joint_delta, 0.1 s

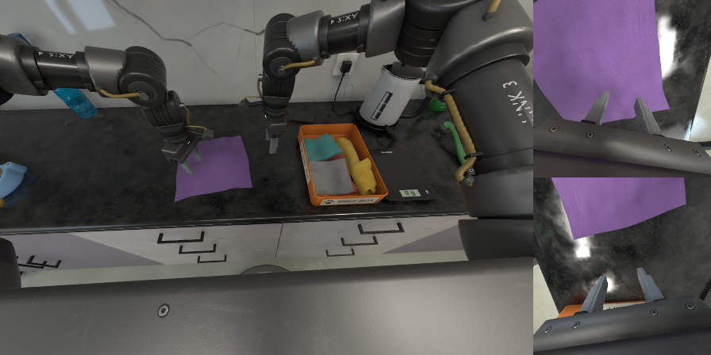R joints 111 4 -116 88 -63 23 77, 544 -41 95, -1 6 -100, 99 13 0, 52. L joints 107 29 -114 110 -71 9 59, 498 216 58, -1 0 -100, -94 33 0, 45. Torso joints 688. Base. Head -3 56. Camera 121 -3 522, 56 -3 -83, -5 -100 0

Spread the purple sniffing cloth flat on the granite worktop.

R487439479446515508506500 L494529494483496496554503
